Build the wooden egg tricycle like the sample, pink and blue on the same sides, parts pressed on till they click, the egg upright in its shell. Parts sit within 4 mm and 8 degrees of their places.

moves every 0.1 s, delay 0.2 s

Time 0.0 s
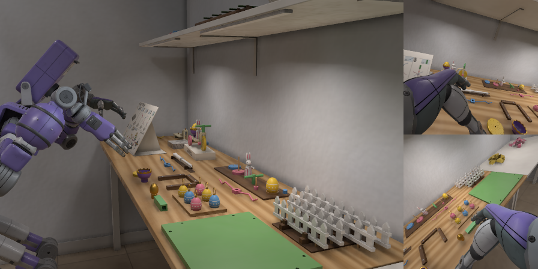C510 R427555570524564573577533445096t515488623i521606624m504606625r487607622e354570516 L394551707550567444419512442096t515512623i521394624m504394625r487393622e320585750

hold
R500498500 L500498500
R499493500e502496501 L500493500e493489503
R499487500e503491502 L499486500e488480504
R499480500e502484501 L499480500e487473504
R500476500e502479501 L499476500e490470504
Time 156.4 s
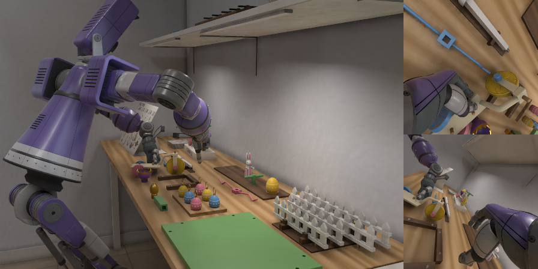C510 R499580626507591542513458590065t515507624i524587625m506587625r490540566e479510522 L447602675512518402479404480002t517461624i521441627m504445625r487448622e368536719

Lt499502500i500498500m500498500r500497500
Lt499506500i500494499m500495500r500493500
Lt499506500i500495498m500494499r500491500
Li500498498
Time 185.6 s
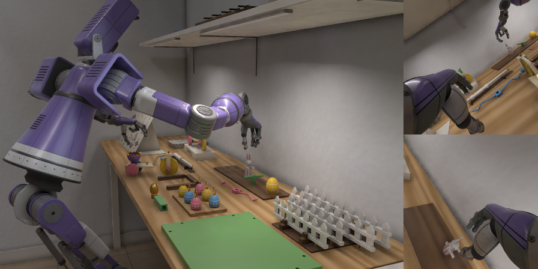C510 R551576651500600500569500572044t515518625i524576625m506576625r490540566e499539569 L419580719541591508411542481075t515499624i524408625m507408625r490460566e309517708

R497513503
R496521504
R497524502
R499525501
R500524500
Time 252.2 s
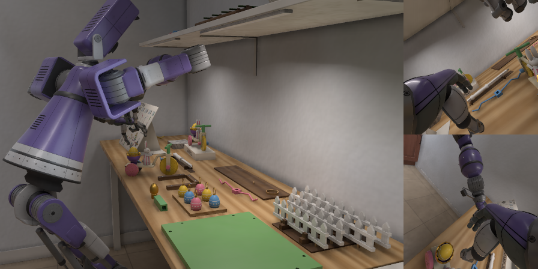C510 R422552675505600506443498582050t515514625i524578625m507580626r490541566e494487611 L419580719541591508411542481075t515499624i524408625m507408625r490460566e309518708

hold
hold
hold
hold
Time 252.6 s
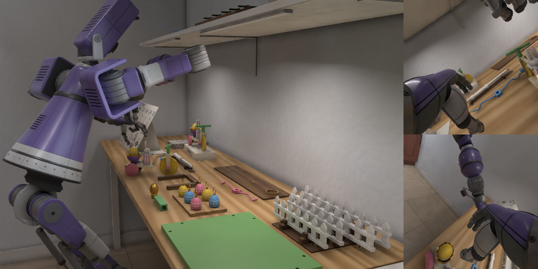C510 R422552675505600506443498582050t515514625i524578625m507580626r490541566e494487611 L419580719541591508411542481075t515499624i524408625m507408625r490460566e309518708

done
